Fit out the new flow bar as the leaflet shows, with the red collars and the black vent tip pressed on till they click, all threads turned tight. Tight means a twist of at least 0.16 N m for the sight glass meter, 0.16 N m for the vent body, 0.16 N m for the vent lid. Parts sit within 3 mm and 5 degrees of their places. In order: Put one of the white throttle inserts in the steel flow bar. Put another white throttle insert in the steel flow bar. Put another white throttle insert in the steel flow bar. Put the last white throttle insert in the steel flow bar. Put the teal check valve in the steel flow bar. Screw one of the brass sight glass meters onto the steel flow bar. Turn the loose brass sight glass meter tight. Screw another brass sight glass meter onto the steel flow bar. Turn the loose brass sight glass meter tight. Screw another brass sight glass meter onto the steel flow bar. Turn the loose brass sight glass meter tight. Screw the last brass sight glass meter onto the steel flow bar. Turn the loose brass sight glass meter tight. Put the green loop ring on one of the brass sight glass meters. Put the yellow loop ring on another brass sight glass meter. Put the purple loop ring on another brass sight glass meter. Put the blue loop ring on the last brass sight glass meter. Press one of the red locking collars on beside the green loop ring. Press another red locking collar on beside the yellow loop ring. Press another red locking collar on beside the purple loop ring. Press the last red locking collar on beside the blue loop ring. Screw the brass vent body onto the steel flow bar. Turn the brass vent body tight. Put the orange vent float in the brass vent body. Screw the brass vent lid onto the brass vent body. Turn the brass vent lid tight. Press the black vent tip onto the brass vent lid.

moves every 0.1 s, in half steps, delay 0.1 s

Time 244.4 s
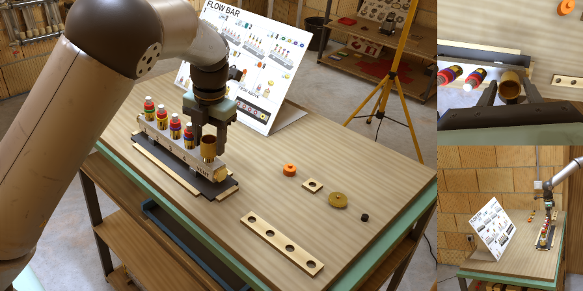C536 R498636435500600500584500446051e474540356

hold
hold
hold
R500502500500500500460
R500500500500500500460
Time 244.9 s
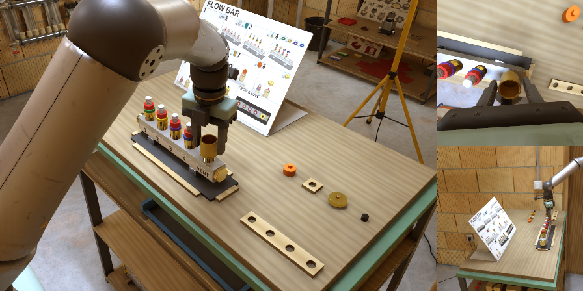C536 R498637435500600500587500452051e475541356

R500500500500500500460
R500500500500500500490
R500500500500518500490
R500500500500562500490
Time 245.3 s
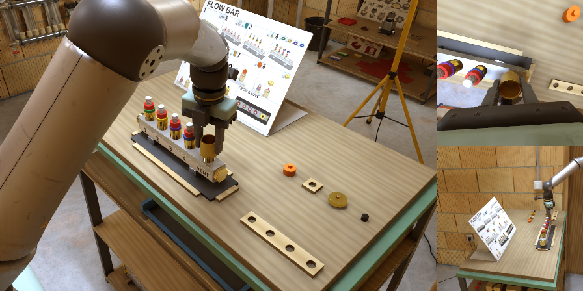C536 R498637435500600500588500452039e475541356

R500500500500600500500
R500500500500612500500
R500500500500614500500
R500500500500614500500
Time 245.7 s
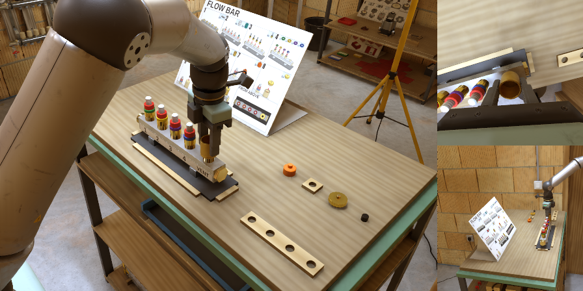C536 R498637435500600500542500409039e470539359

R501500498500614500500
R501500498500614500500
R501500498500614500500
R501500498500614500500
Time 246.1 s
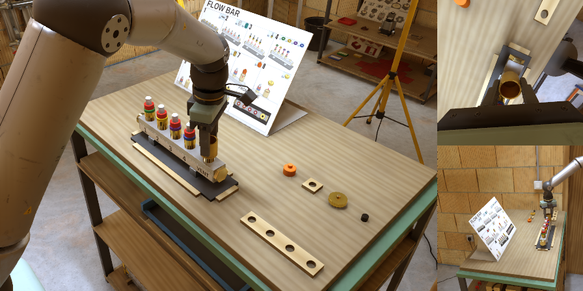C536 R498637435500600500458500409039e464537362

R501498498500614500500
R501498498500614500500
R501498498500614500500
R501498498500614500500
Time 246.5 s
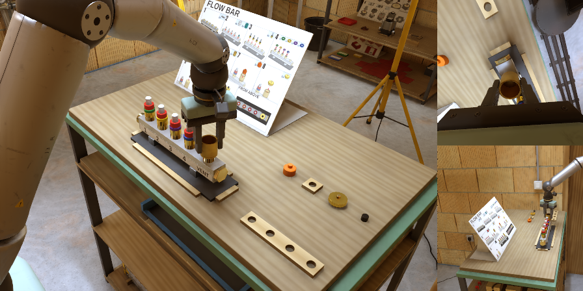C536 R498637435500600500404500474039e459536365

R501498498500614500500
R501498498500614500500
R501498498500614500500
R501498498500614500500
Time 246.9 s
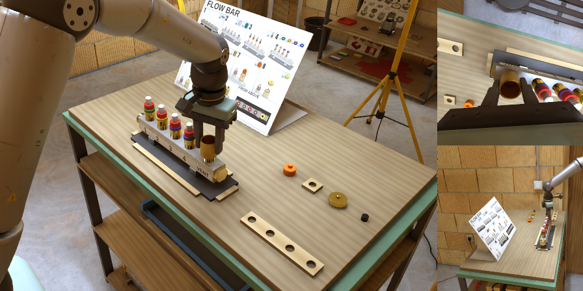C536 R498637435500600500417500556039e454535369

R501498498499614502500
R501498498499614502500
R501498498500614500500
R500498500500614500500
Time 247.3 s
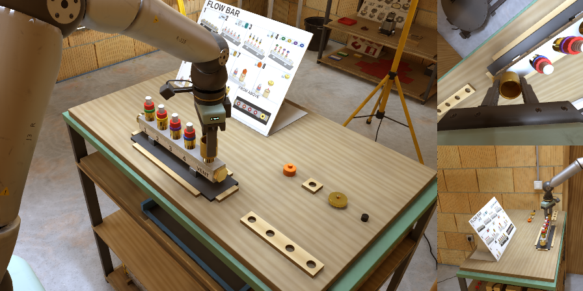C536 R498637435500600500479500598039e449535372

R500498500499614502500
R500498500500614500500
R500498500500614500500
R500498500500614500500
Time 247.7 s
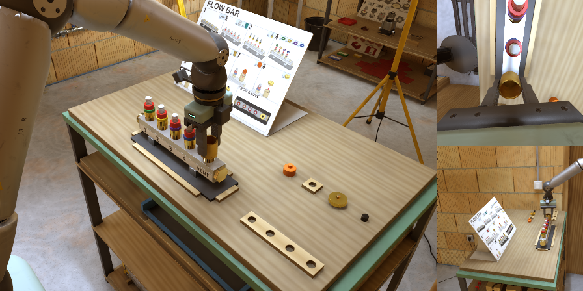C536 R498637435500600500569500572039e445536376

R500498500500614500500
R500496500500614500500
R500496500500608500500
R500496500500596500500
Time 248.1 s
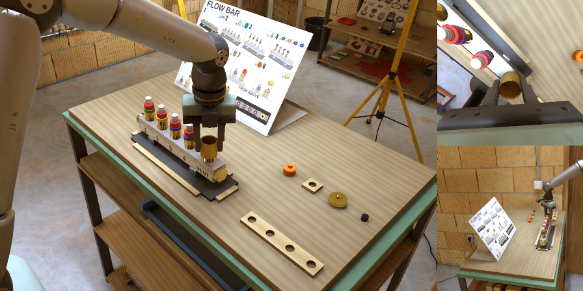C536 R498637435500600500600500494039e439537380

R500496500500578500500
R500496500500554500500
R500496500500534500500
R500496500500516500500
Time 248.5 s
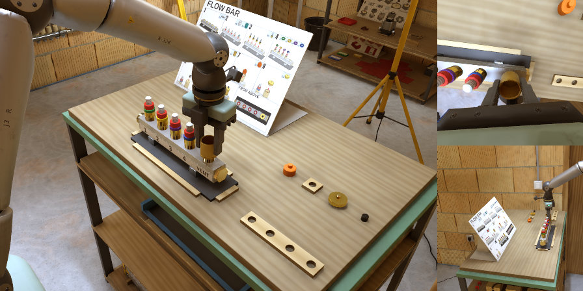C536 R498637435500600500579500439039e436539383

hold
hold
R500496500500500500512
hold
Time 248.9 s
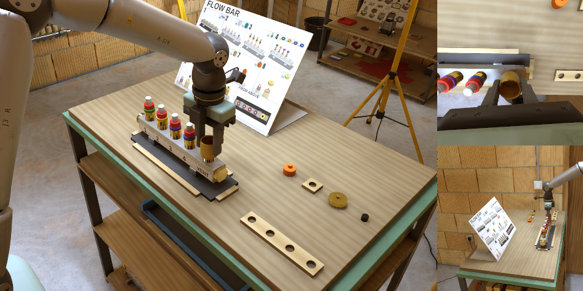C536 R498637435500600500575500434039e435539383

hold
hold
R501502498500482500500
R501502498500438500500
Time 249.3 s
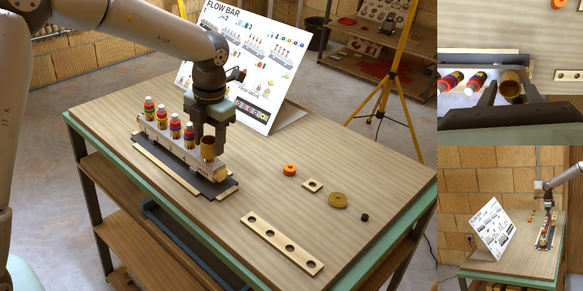C536 R498636435500600500575500434051e435539383

R500500500500400500500
R500500500500388500500
R500500500500386500500
R500500500499386502500
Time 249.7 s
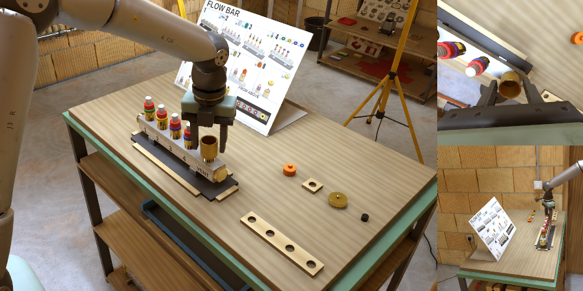C536 R498637435500600500600500491051e439537379

R500498500499386502500
R500498500502386501500
R500500500502386501500
R500502500500386500500
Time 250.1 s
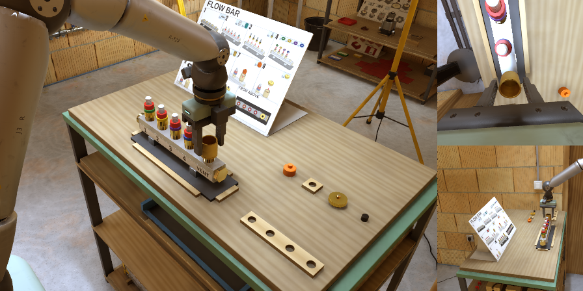C536 R498637435500600500571500571051e445536375

R499500502500386500500
R500498500500386500500
R501500498500388500500
R500500500500388500500
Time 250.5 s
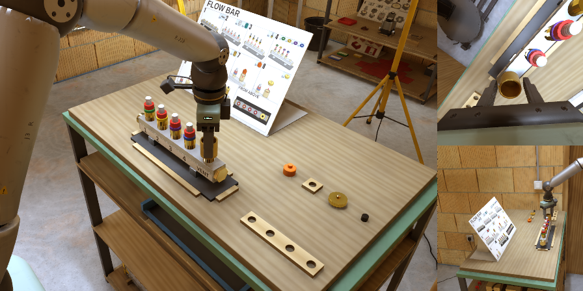C536 R498637435500600500492500600051e449535372

R500500500500386500500
R500500500500386500500
R500500500500386500500
R500500500500386500500
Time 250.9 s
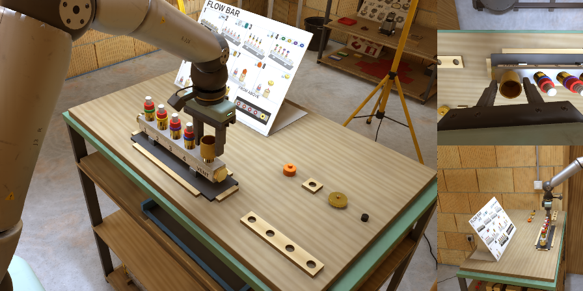C536 R498637435500600500419500559051e454535368

R500500500500386500500
R500500500500386500500
R500500500500386500500
R500500500500386500500
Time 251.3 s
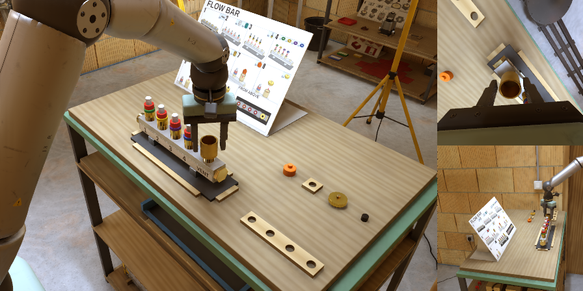C536 R498637435500600500403500476051e459535365

R500500500500386500500
R500500500500386500500
R500502500500388500500
R500500500500388500500
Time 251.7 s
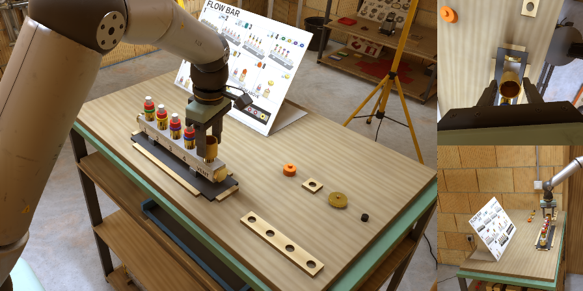C536 R498637435500600500456500410051e464537362

R500500500500386500500
R500500500500386500500
R500500500500392500500
R500500500500404500500
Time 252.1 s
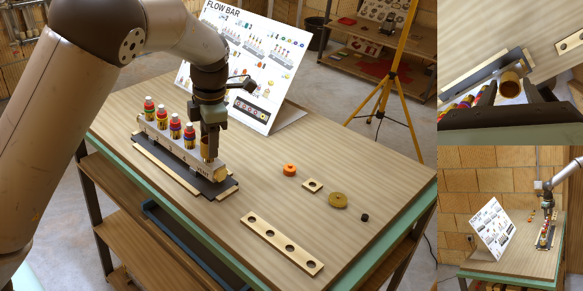C536 R498637435500600500539500408051e470539358

R500502500500422500500
R500500500500446500500
R498500499500466500500
hold
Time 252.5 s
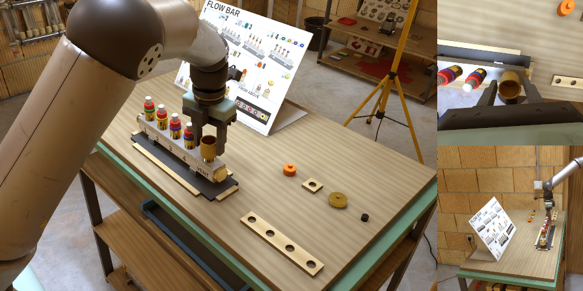C536 R498637435500600500584500446051e475540356

hold
R500500500499500502500
hold
hold
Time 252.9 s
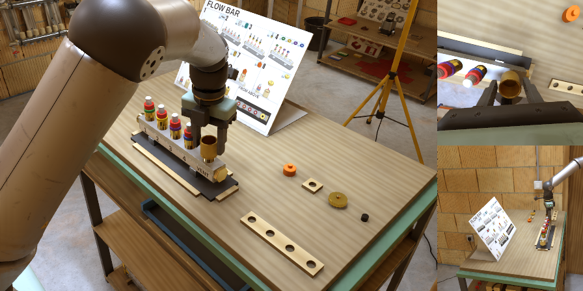C536 R498637435500600500588500452051e475541356

R500500500500500500460
R500500500500500500460
R500500500500500500490
R500500500500500500490
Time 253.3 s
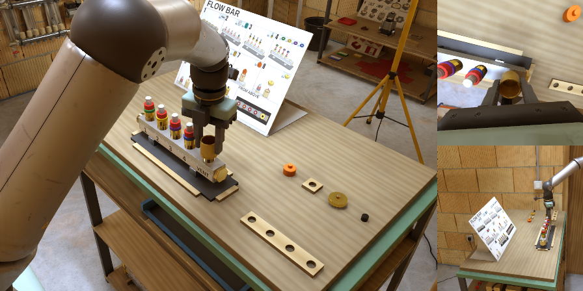C536 R498637435500600500588500452039e475541356

R500500500500518500490
R500500500500562500500
R500500500500600500500
R500500500500612500500
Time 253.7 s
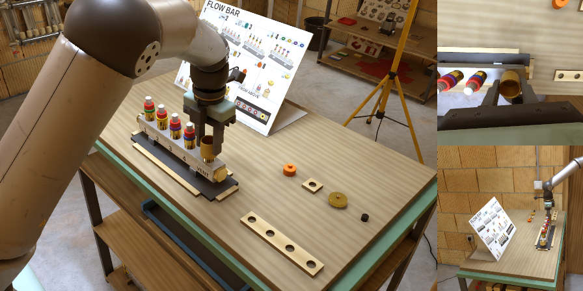C536 R498637435500600500576500434039e474540357

R502500501501614498500
R502500501500614500500
R503500499500614500500
R503500499498614499500
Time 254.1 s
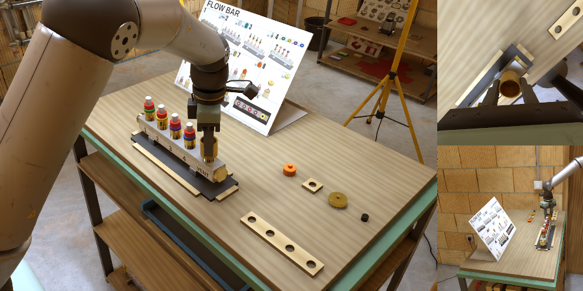C536 R498637435499600500489500401039e467538360

R501500498498614499500
R501500498498614499500
R501498498498614499500
R501498498498614499500
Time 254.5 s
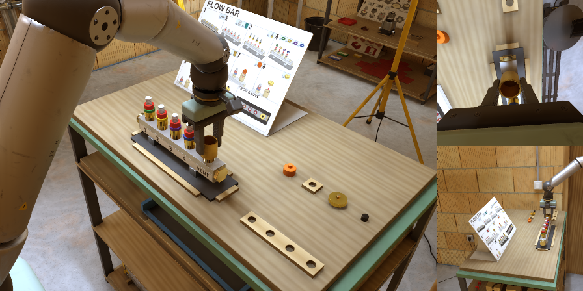C536 R498637435500600500417500444039e462536363

R501498498498614499500
R501498498498614499500
R501498498498614499500
R501498498497614501500
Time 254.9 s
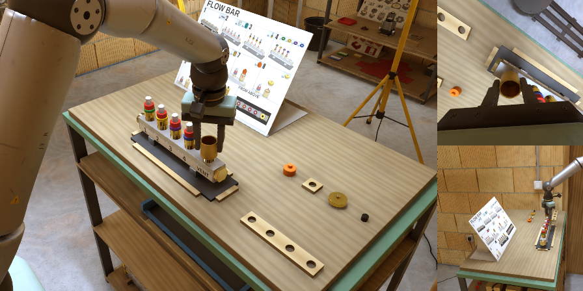C536 R498637435500600501404500527039e457535367

R501498498499614502500
R499498497499614502500
R499498497499614502500
R499498497499614502500
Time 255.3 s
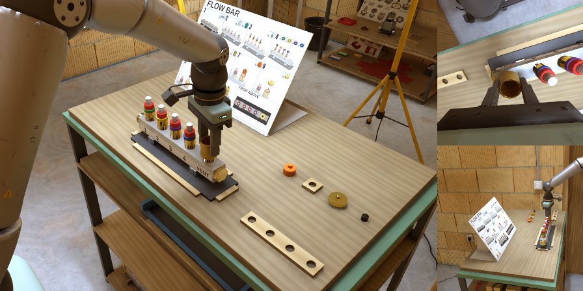C536 R498637435500600500459500591039e452535370

R499498497499614502500
R498498499499614502500
R498498499499614502500
R498498499500614500500
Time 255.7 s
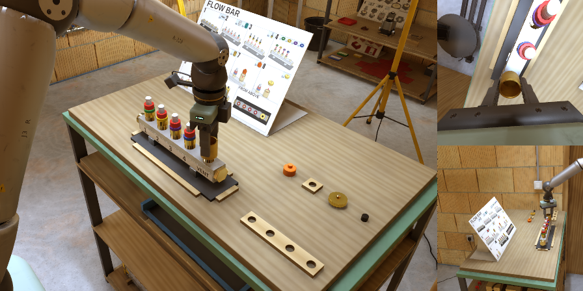C536 R498637435500600500533500595039e447535374

R500498500500614500500
R500498500500614500500
R500498500500614500500
R500496500500614500500
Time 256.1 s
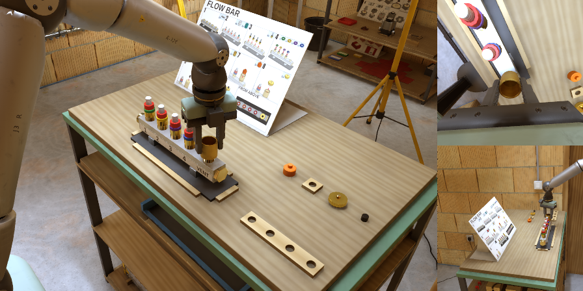C536 R498637435500600500597500526039e442536377

R500496500500608500500
R500496500500596500500
R500498500500580500500
R500498500500560500500
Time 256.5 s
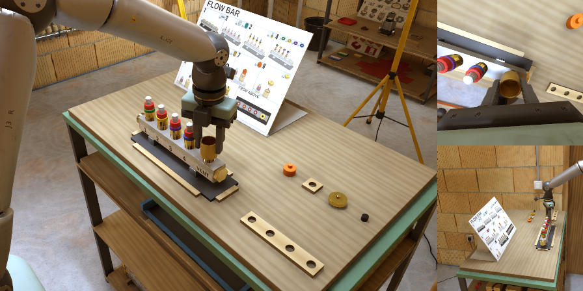C536 R498637435500600500592500460040e438538381

R500500500500538500500
R500500500500518500500
R501500498500508500500
hold
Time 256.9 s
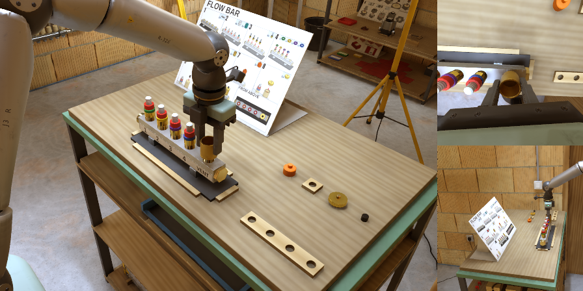C536 R498637435500600500577500436039e436539383

hold
R501500498500506500512
hold
R500500500
hold
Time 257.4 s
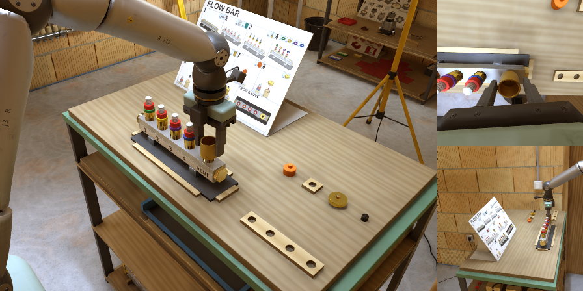C536 R498637435500600500575500434051e436539382

R499492502500492500500
R500472500500472500500
R500456500500446500500
R502452501500418500500
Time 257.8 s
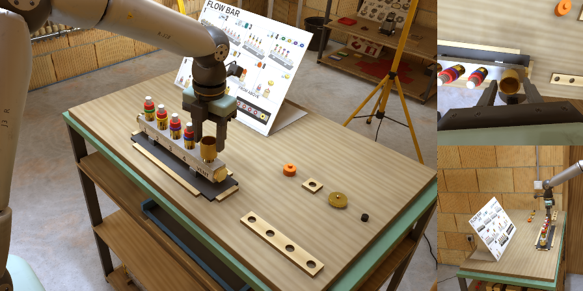C536 R498633435500600500584500446051e436538381

R510460501500400500500
R530476505500396500500
R549492509500396500477
R570510512500394500500
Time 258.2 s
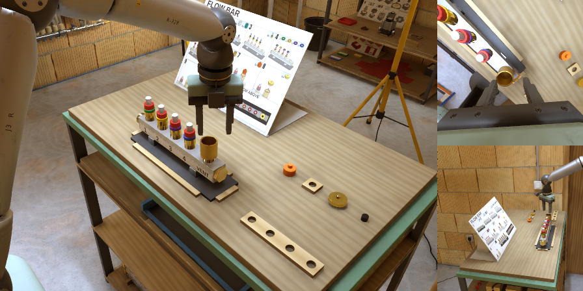C536 R503626436500600500598500517051e441535376

R580524513499392502500
R584532514499394502500
R584536514502394501500
R580540513502394501500
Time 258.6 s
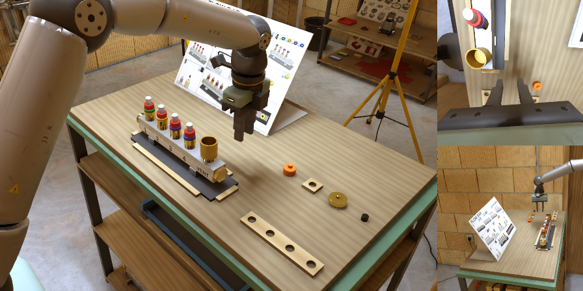C536 R520631438499600499555501583028e455543380

R580544513501394498500
R577546514501394498500
R574546513502398501500
R570550512502410501500
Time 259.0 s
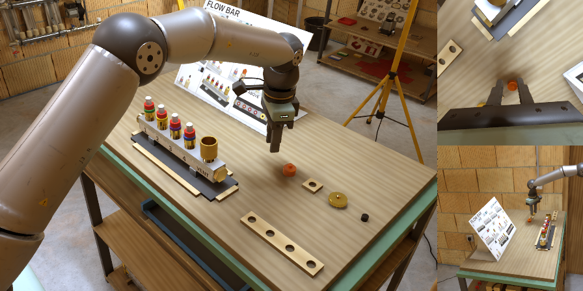C536 R537640441500600500479500598028e472555382

R556550509501428498500
R534540507501448498500
R518528504500468500500
R508514501500486500500
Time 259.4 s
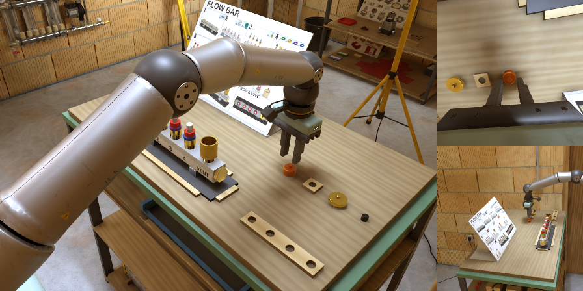C536 R548650443500600500435500576028e483569383

hold
hold
hold
R500512500
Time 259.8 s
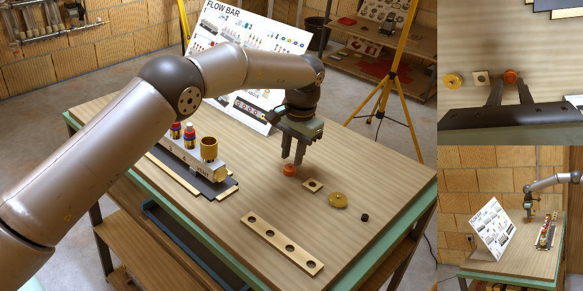C536 R548651443500600500433500574028e484570383

R500522500
R500522500
R499516502
hold
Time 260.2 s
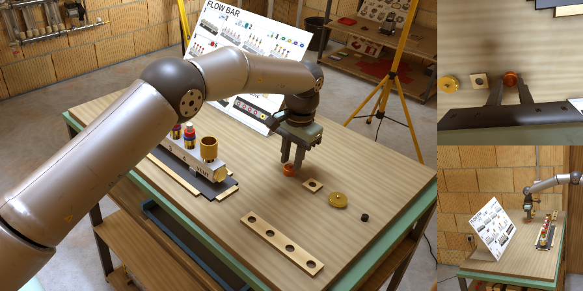C536 R548655443500600500433500574028e485572384

R500504500
R500500500500500500472
hold
R500500500
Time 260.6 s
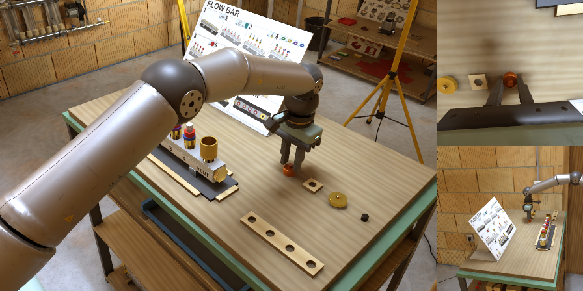C536 R548656443500600500433500574014e485572384

hold
hold
hold
R494466498
R484432497
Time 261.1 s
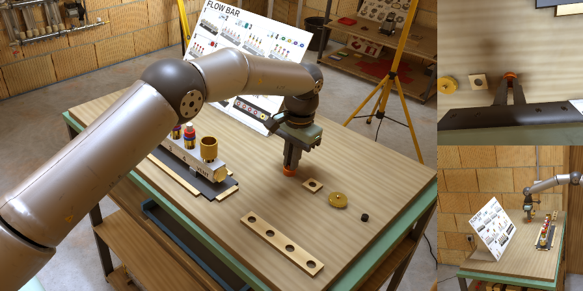C536 R548655443500600500433500574010e485572384

R462408494
R440404491
R420408487
R407420483
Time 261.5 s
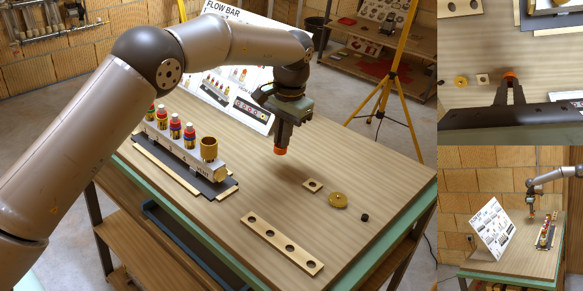C536 R538635442500600500433500574010e478559380

R395436481
R387448481
R385464480
R388482481
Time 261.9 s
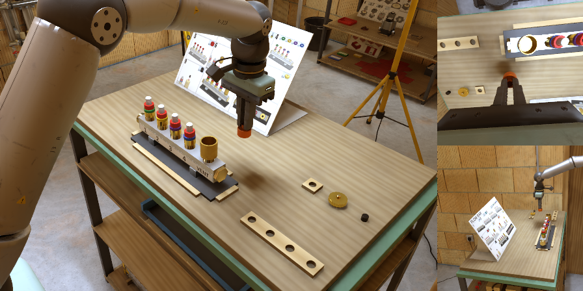C536 R515622438500600500433500574010e462540371

R414504485
R444518491
R474518496
hold
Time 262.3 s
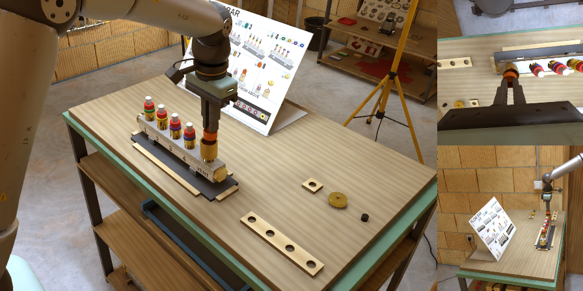C536 R498623435500600500433500574010e451532365

hold
hold
R502500501
R503502503
R503506503
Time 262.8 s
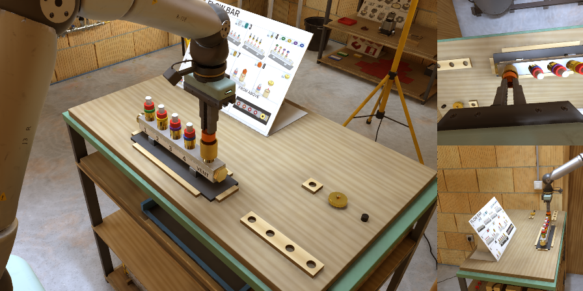C536 R498624435500600500433500574010e451532365

R502508501
R500510500
R500510500
R500512500
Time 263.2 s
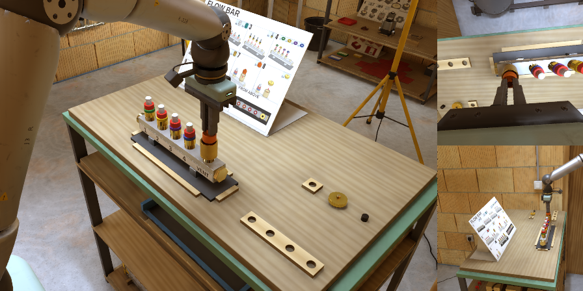C536 R499625435500600500433500574010e451533366

R500512500
R500512500
R500510500
R500510500
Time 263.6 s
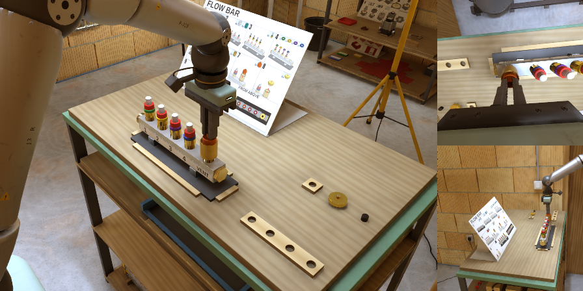C536 R499628435500600500433500574010e452533367

R500512500
R500510500
hold
hold
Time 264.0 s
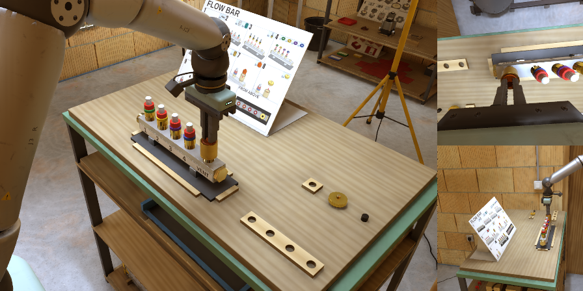C536 R499630435500600500433500574010e452534367

R500500500500500500510
hold
hold
hold
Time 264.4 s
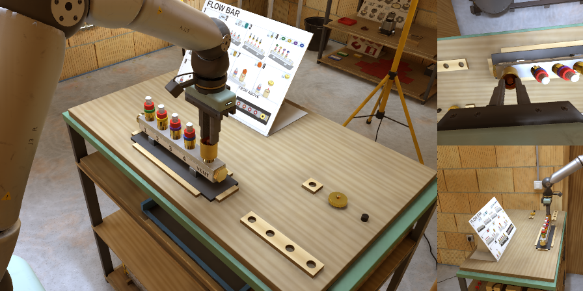C536 R499630435500600500433500574020e452534367

R500498500
R509486497
R523470495
R554474488
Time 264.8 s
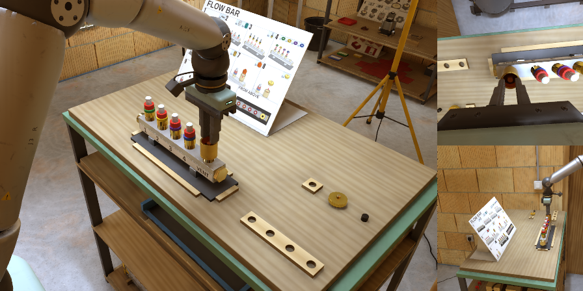C536 R499629435500600500433500574020e452534367

R584490479500500500536
R604508476
R607518475
R607526475
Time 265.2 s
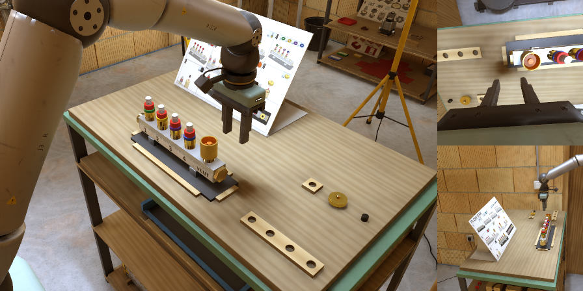C536 R516626431500600500433500574055e459537367

R607532473
R605536475
R605540475
R602542476
